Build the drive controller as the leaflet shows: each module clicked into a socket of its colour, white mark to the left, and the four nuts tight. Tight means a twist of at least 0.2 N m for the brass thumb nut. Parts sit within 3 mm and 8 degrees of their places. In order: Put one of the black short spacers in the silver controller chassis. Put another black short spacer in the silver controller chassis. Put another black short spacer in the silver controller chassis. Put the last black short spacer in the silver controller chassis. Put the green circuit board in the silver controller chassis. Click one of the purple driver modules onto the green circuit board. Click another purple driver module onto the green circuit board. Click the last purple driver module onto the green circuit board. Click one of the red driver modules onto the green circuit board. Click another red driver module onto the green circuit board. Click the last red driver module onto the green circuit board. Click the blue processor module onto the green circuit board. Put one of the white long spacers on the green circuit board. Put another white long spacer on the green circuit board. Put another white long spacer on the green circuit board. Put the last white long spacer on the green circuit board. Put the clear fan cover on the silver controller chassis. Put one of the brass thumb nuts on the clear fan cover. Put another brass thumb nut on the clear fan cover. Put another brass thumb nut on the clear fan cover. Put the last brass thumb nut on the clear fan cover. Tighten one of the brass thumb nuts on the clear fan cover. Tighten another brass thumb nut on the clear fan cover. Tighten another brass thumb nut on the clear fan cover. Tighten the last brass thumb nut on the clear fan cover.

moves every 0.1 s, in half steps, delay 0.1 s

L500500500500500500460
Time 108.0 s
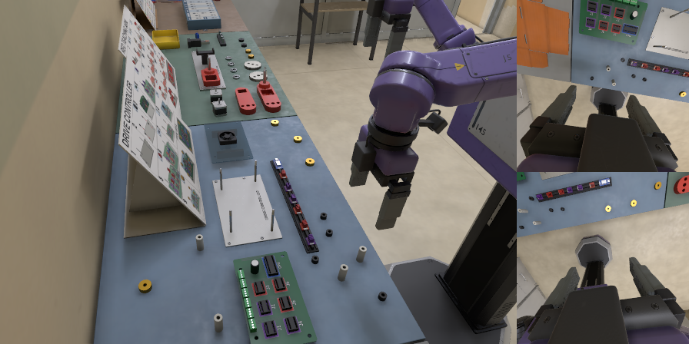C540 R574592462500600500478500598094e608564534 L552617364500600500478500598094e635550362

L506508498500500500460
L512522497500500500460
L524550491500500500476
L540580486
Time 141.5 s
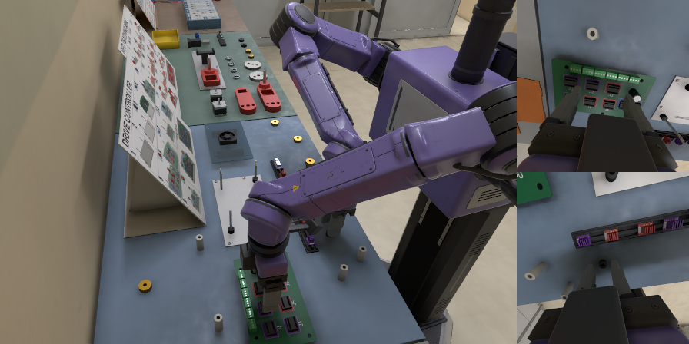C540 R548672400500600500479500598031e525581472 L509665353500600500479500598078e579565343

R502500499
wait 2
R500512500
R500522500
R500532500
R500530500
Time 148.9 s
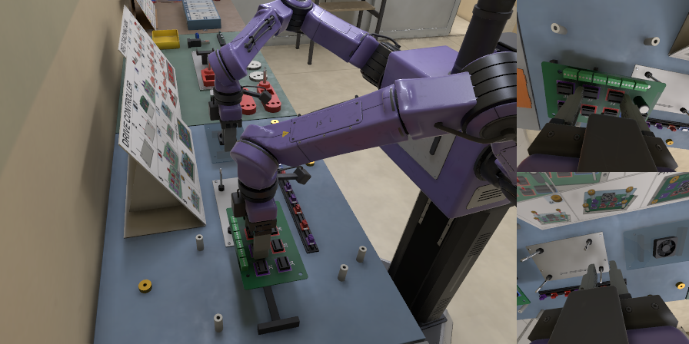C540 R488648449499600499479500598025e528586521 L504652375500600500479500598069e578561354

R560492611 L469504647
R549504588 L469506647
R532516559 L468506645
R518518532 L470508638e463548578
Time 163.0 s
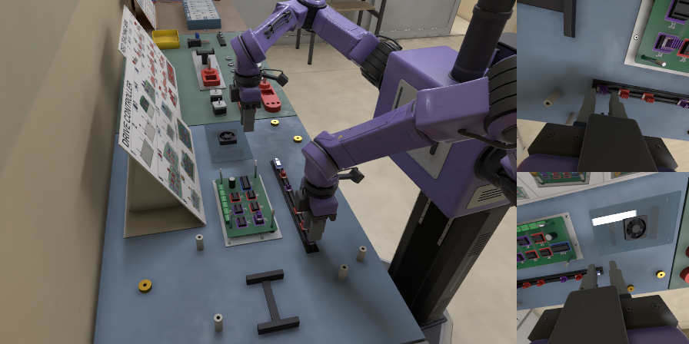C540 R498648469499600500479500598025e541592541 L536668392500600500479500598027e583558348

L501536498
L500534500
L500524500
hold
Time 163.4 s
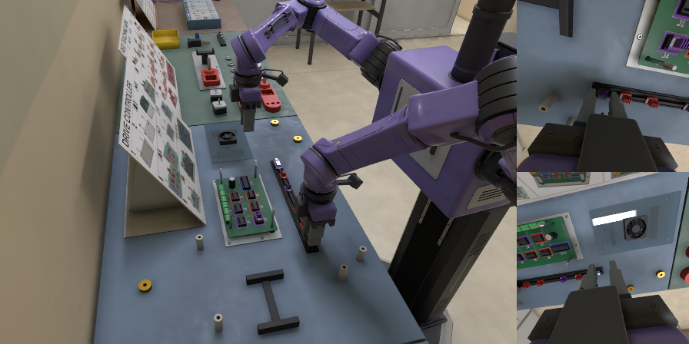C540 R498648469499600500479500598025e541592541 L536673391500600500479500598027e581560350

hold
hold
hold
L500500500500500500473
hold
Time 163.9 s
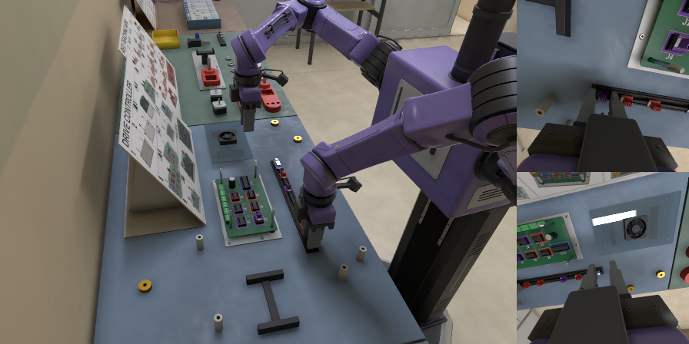C540 R498648469499600500479500598025e541592541 L536674391500600500479500598027e580560350

hold
hold
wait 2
L502482499
L500462500e520488484
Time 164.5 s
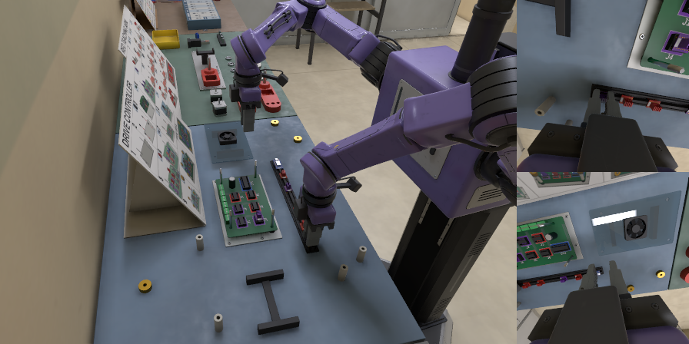C540 R498648469499600500479500598025e541592541 L536674391500600500479500598013e580560350

L490424503e535480479
L475398507e538478480
L444388517e520484496
L416400527e491500517
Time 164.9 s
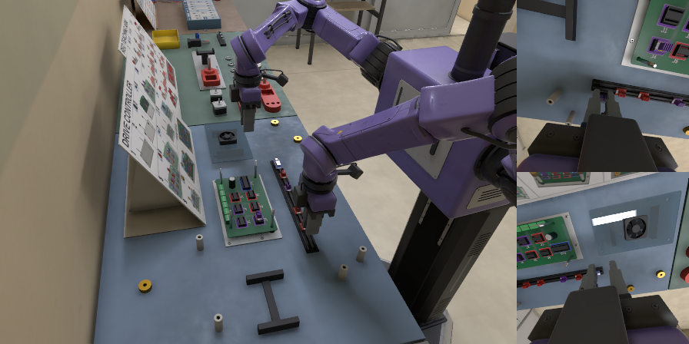C540 R498648469499600500479500598025e541592541 L534663392500600500479500598013e584558348

L386428536e457520538
L369458543e432540554
L361484546e420556561
L365506544
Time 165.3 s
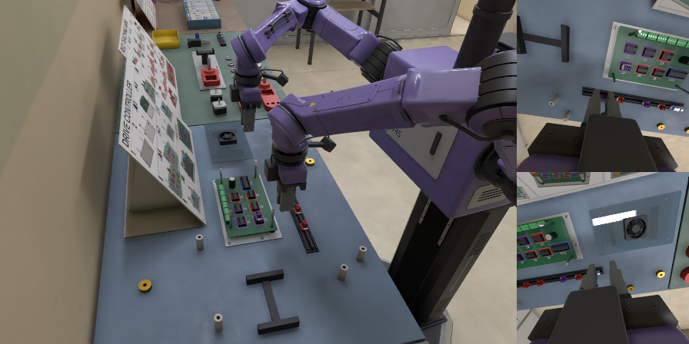C540 R498648469499600500479500598025e541592541 L517651397501600500479500598013e580559352

L386530536
L410552529
L441572520
L464580511
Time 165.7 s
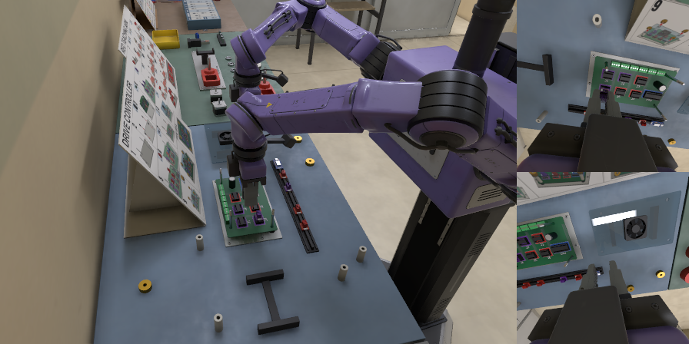C540 R498648469499600500479500598025e541591541 L500656403501600500479500598013e568570362

L483572505
L492558502
L498536501
hold
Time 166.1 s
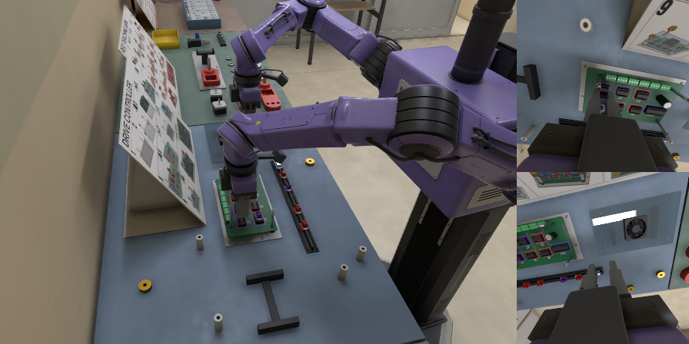C540 R498648469499600500479500598025e541591541 L496666404500600500479500598013e563577365

hold
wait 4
L500502500500498500500
L501506502
L501512502
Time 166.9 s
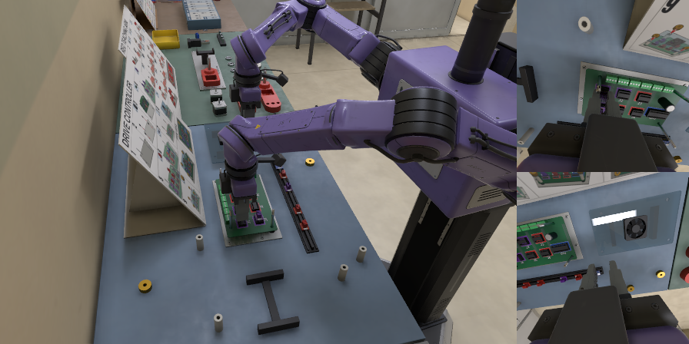C540 R498648469499600500479500598025e541591541 L496668404500600500479500598013e562578366

L501516502
L500518500e494514495
L500520500
L500522500
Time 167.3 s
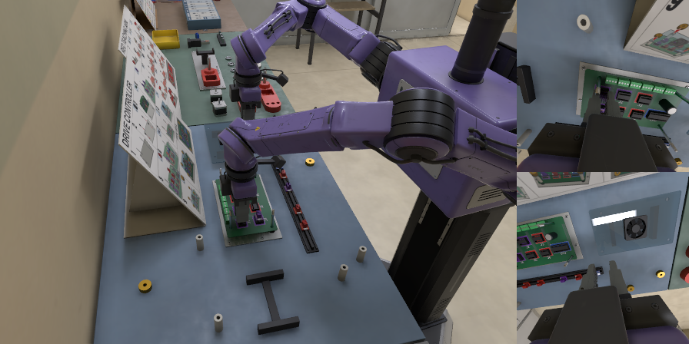C540 R498648469499600500479500598025e541591541 L496669404500600500478500598013e562579366

L500526500
hold
L500520500
L500506500
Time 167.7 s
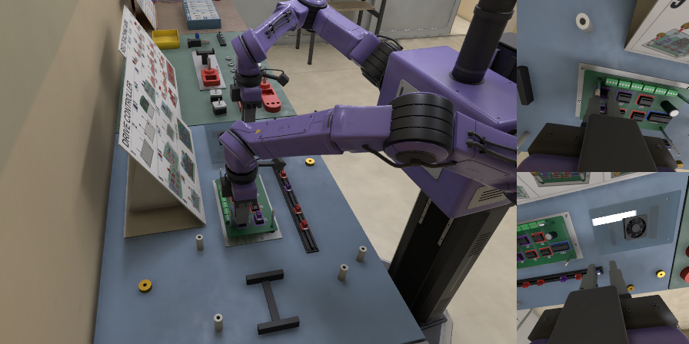C540 R499648469499600500479500598025e541592541 L496671404499600500478500598013e561581365

L500496500
L500494500
hold
hold
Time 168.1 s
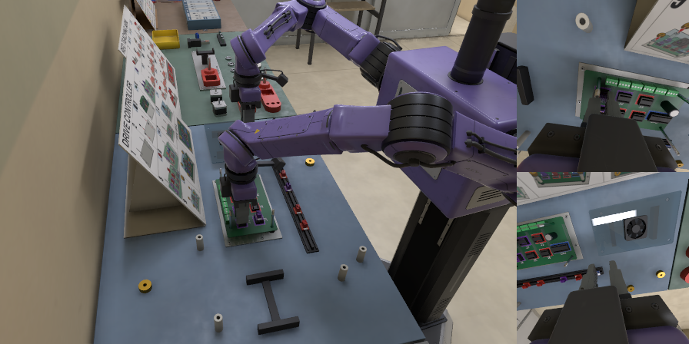C540 R498649469500600500479500598025e541592541 L496671404500600500478500598013e562580365

hold
hold
hold
L500502500
hold
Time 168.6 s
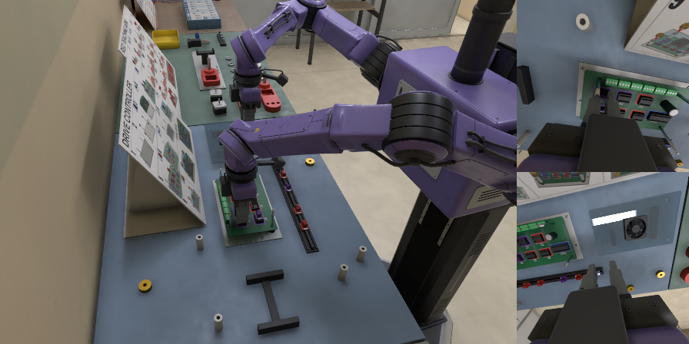C540 R498648469499600500479500598025e541592541 L496670404500600500478500598013e562580365

hold
L500502500500500500511
hold
hold
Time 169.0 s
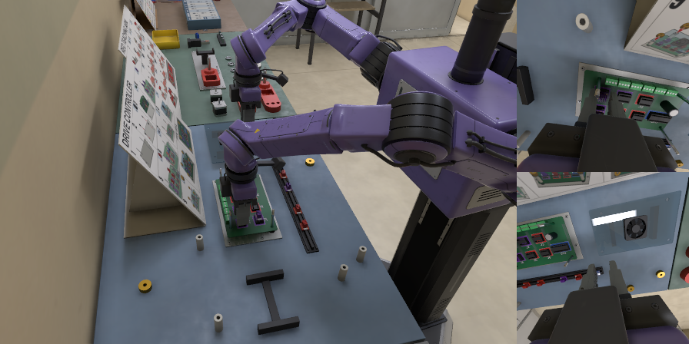C540 R498648469499600500479500598025e541592541 L496670404500600500478500598024e562580365

hold
R501500498 L501498498
R509506489 L501482498
R522512475 L505462494
R542524452e482494480 L515432479
R562534427e471490467 L529410458500500500503
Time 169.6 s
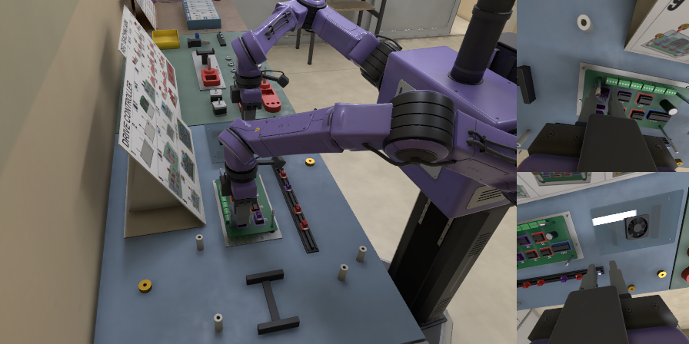C540 R499649468500600500479500598025e541591541 L496669404500600500478500598024e562579365

R578544410e461488453 L550410429
R587548399 L568424405
R590550396 L581444388e581438401
R589550398 L585460381
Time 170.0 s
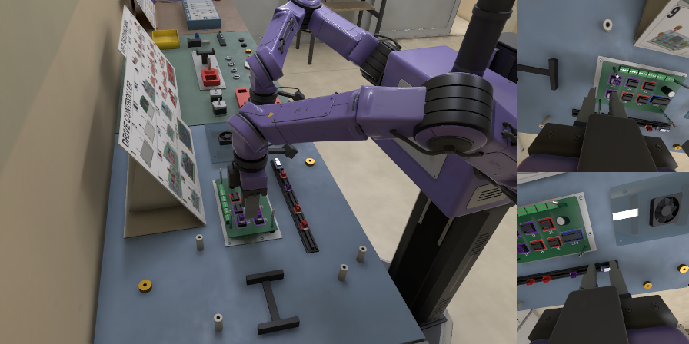C540 R510655455499600500479500598025e536589534 L502656396499600500478500598027e570568357

R581550407 L581472388
R568550421e460492420 L572478399
R547544446e470504440 L556484423
R528536469 L540488446
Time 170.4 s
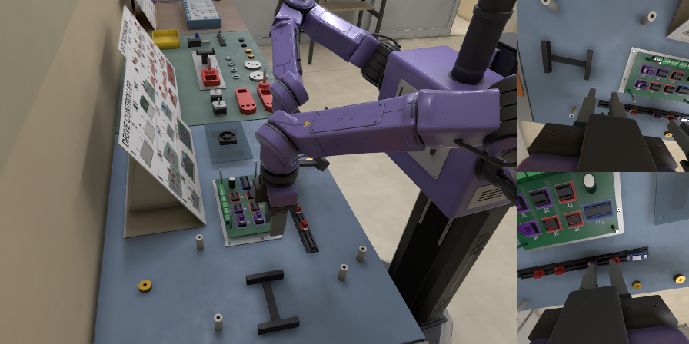C540 R523663440499600501479499598025e528585521 L515650378499600500478500598027e583561342

R512524486 L522494470499500498500
hold
hold
hold
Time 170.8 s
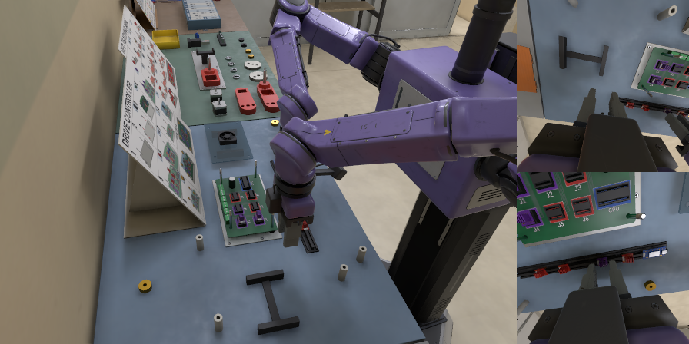C540 R526668436500600500479500598025e526587516 L520648371500600500478500598027e589560337

hold
R500512500
R500526500500502500500
R500536500
R500534500
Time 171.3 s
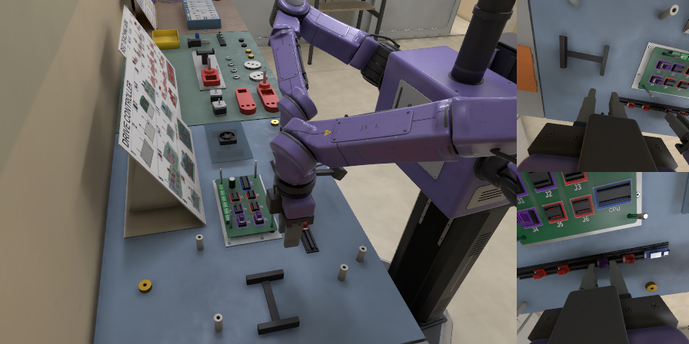C540 R526670436499600500479500598025e525587516 L520648371500600500478500598027e589560337

R500524500
hold
hold
hold
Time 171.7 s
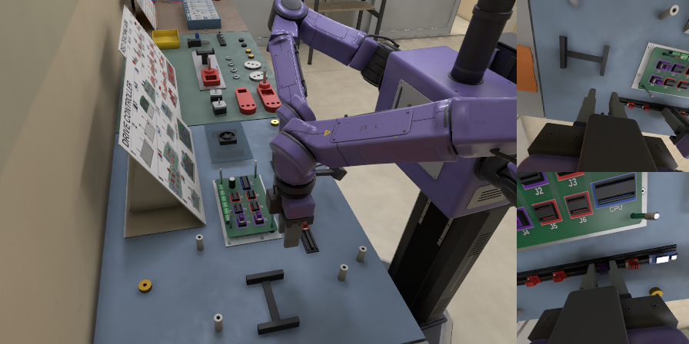C540 R526674436500600500479500598025e524589515 L520648371500600500478500598027e589560337

hold
R500500500500500500475
hold
hold
hold
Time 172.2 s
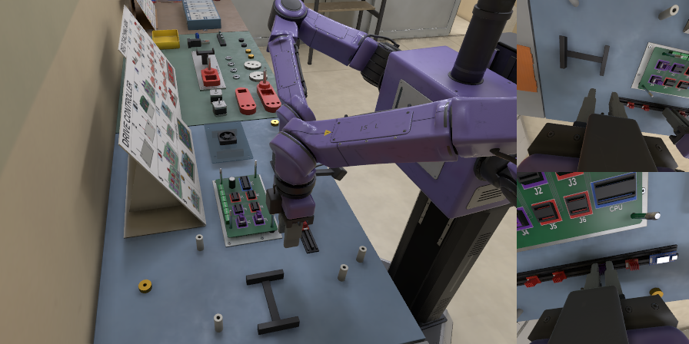C540 R526674436500600500480500598013e524589515 L520648371500600500478500598027e589560337

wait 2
R500484500
R495466497e506490507
R477438486e506482500
R454422470
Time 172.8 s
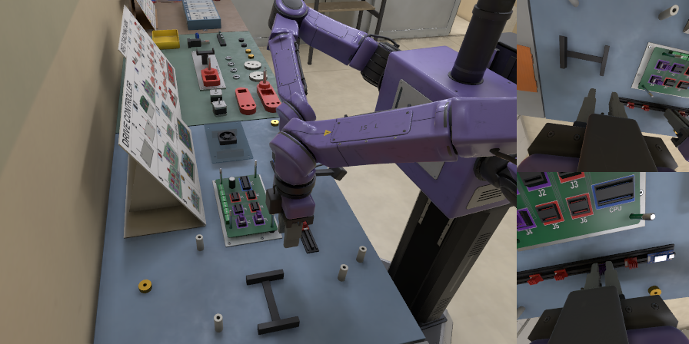C540 R526671436499600500479500598013e525588515 L520648371500600500478500598027e589560337

R424434449
R401458434e483490436
R385488424e474510418
R380506421e470528413
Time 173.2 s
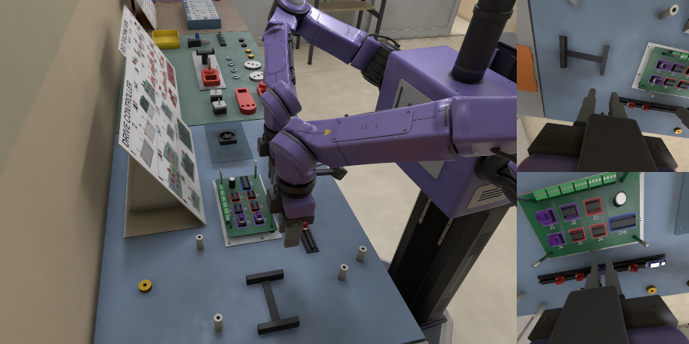C540 R514662429500600500480500598013e524585511 L520648371500600500478500598027e589560337

R388518427 L500500500
R406526438498498501500
R432528455
R458528473
